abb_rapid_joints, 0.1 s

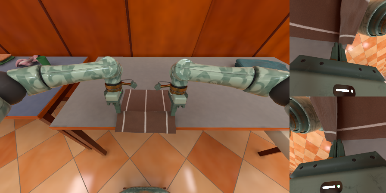R joints 102 34 -96 100 135 -108 11, 475 -138 811, -27 1 -96, 96 -1 -27, 2. L joints 102 31 -95 96 136 -111 10, 489 132 814, -26 1 -96, -96 0 26, 2. Torso joints 190. Base. Head 0 48. Camera 215 0 1220, 67 0 -74, 0 -100 0
T_ROB_R: MoveAbsJ [102.4,33.8,-95.6,100.1,135.4,-108.2,11.0], vmax, fine, tool0;
T_ROB_R: g_MoveTo 1.9;
T_ROB_L: MoveAbsJ [102.2,31.3,-94.5,96.4,135.9,-110.6,10.4], vmax, fine, tool0;
T_ROB_L: g_MoveTo 1.9;
Set_torso [189.7];
Set_base [0.0,0.0,0.0];
Set_head [0.0,47.9];

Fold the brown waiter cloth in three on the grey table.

T_ROB_R: MoveAbsJ [101.2,32.0,-95.7,95.0,136.8,-109.3,8.2], vmax, fine, tool0;
T_ROB_R: g_MoveTo 2.1;
T_ROB_L: MoveAbsJ [100.8,29.2,-94.7,90.6,137.3,-111.8,7.4], vmax, fine, tool0;
T_ROB_L: g_MoveTo 3.9;
Set_base [0.2,0.2,0.0];
